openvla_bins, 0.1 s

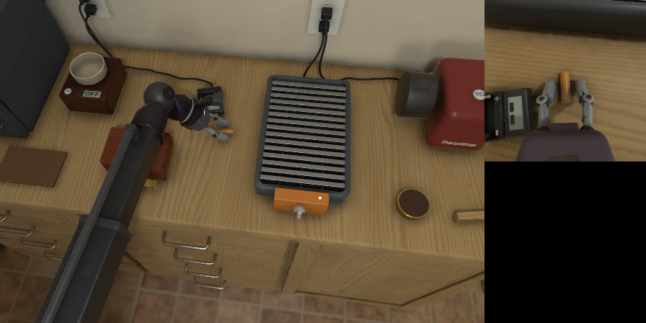R -49 -83 991, 70 32 64, 3 88 -47, 33. Camera 852, -3 -47 -88

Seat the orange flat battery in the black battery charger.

128 128 128 128 128 128 118
